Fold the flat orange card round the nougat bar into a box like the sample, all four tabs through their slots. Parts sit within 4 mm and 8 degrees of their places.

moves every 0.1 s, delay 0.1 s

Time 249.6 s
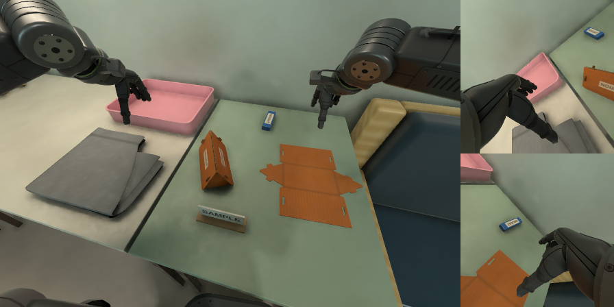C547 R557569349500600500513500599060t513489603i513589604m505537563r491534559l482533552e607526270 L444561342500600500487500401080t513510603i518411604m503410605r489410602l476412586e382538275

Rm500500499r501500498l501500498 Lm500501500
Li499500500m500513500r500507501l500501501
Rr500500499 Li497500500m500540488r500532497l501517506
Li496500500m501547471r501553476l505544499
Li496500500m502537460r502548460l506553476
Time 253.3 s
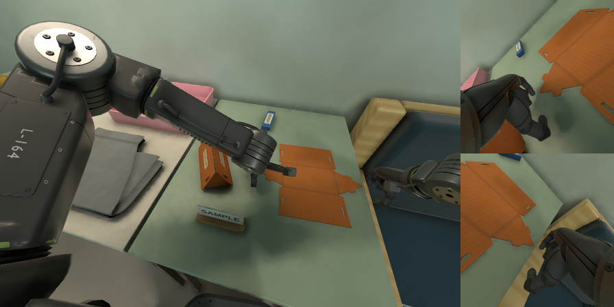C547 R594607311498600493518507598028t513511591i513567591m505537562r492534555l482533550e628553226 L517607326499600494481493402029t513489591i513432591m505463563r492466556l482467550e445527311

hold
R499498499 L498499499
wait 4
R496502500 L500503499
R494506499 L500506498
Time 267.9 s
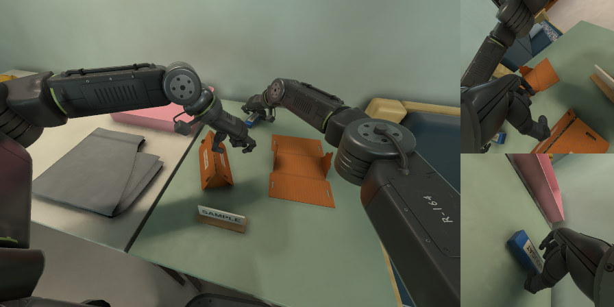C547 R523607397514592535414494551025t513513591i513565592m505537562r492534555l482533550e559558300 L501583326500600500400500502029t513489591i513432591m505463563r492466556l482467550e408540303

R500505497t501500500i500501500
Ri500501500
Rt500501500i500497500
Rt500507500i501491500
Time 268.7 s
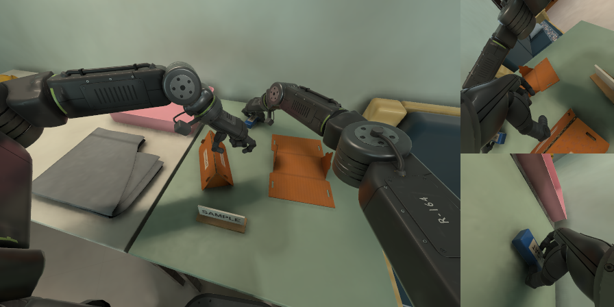C547 R523608397515592535415494552017t514518590i514560591m505537561r492534555l482533549e559559300 L501583326500600500400500502029t513489591i513432591m505463563r492466556l482467550e408540303

Rm500500497l501500498
Rt500508498i501492498m500500497r500500498l501501498
Rt500509498r500500498
Ri501492498m500500497r500500498l500500498
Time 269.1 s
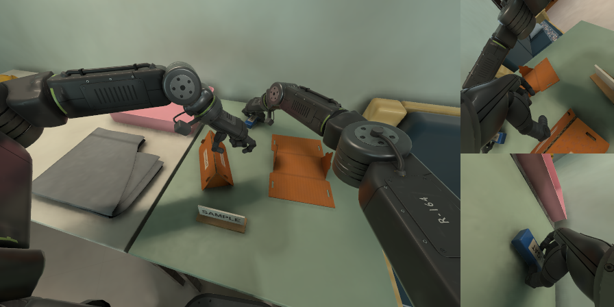C547 R523608397515592535415494552016t514519591i514559591m505537557r492534552l483534547e559559301 L501583326500600500400500502029t513489591i513432591m505463563r492466556l482467550e408540303

Rt501509497r500500498l500500498
hold
Rm500500498r500500498l500500498
R500497498
R500490498500501500500
R500481498500503500500m500501498r500501499l500501499
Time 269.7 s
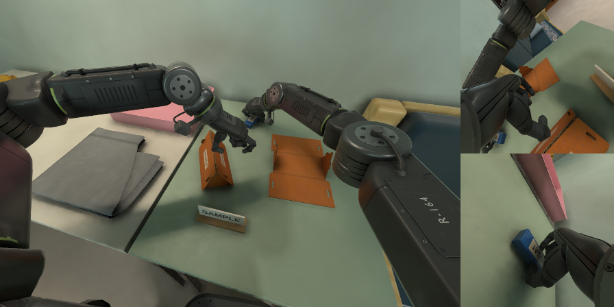C547 R523608397515592535415494552016t514519591i514559591m505537554r492534549l482533544e559558300 L501583326500600500400500502029t513489591i513432591m505463563r492466556l482467550e408540303

R500468498500510500500
R500456498500516501500
R500444497500521500500e502456497
R502437493500523500500r499501499l500501499e501448495
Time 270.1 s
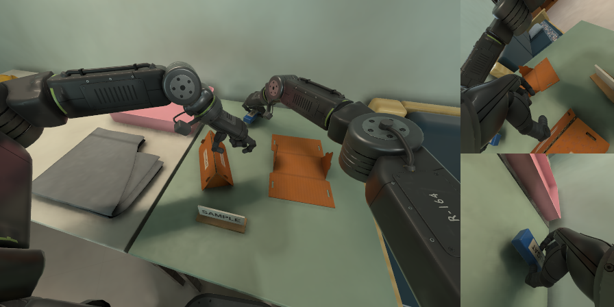C547 R523597397519593533422494563017t514519591i514559591m505538553r492535548l482534543e561550300 L501583326500600500400500502029t513489591i513432591m505463563r492466556l482467550e408540303

R509442479500524500500
R518454464500525500500e532440481
R527472448500525500500e544443474
R533488439500525501500
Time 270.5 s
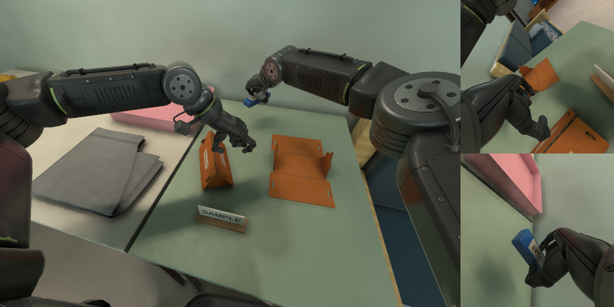C547 R526582391526592528438494578017t514519591i514559591m505538553r491535547l482535543e569531295 L501583326501600500400501502029t513489591i513432591m505463563r492466556l482467550e408540303

R534497434500524501500
R535502433499525501500e540470470
R534504432499525500500e538480472
R534504433499525500500
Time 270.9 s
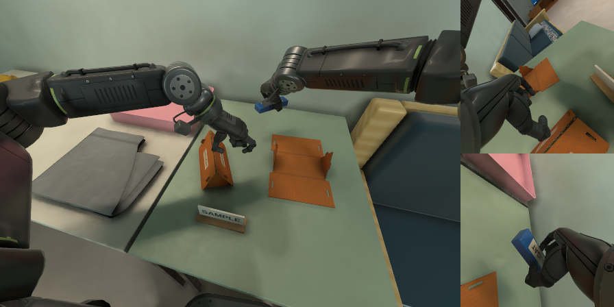C547 R536581372532592521460493591017t514519591i514559591m505538553r491535547l482535543e582519286 L501583326501600500400501502029t513489591i513432591m505463563r492466556l482467550e408540303

R534504433499525500500
R533504435499525500500
R531505440499525500500
R527507447499524499500e509487484
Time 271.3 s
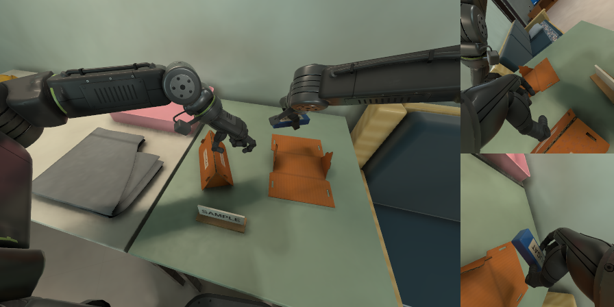C547 R548582349536593512489492599017t514519591i514559591m505538553r491535547l482535543e592516278 L501583326500600500400500502029t513489591i513432591m505463563r492466556l482467550e408540303

R520512460499524499500e498489494
R514515473498524499500e489493503
R507513484498518499500
hold
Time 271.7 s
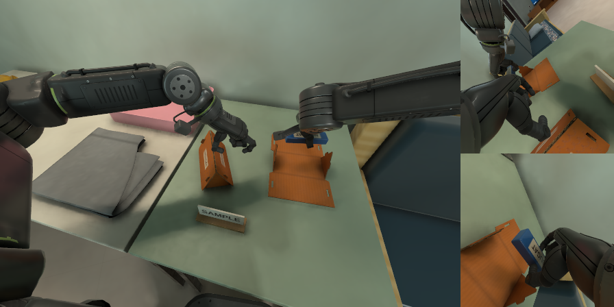C547 R553585339537593503510492599017t514519591i514559591m505538553r491535547l482535543e591513276 L501583326500600500400500502029t513489591i513432591m505463563r492466556l482467550e408541303

R501503496
hold
hold
hold
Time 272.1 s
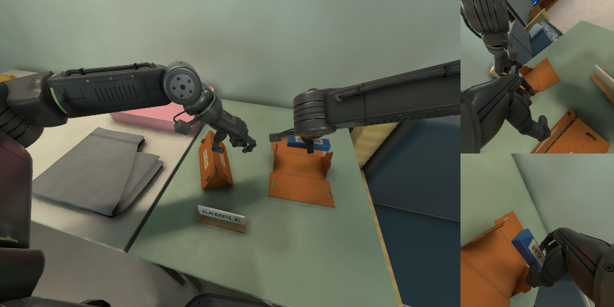C547 R554587338538592499517494598017t514519591i514559591m505538553r491535547l482535543e590513277 L501583326500600500400500502029t513489591i513432591m505463563r492466556l482467550e408540303

hold
hold
R500500500
R499500501
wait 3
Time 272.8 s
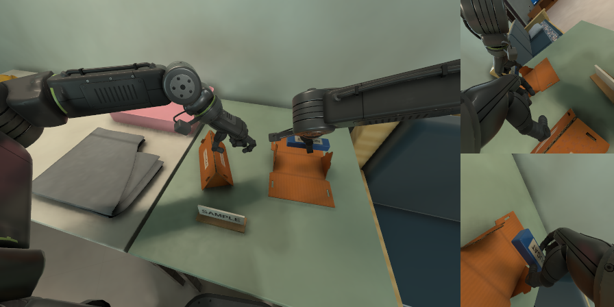C547 R553587339538592499517494598017t514519591i514559591m505538553r491535547l482535543e590513277 L501583326500600500400500502029t513489591i513432591m505463563r492466556l482467550e408540303

hold
R500506499
R500513499
R500522499
R499529500
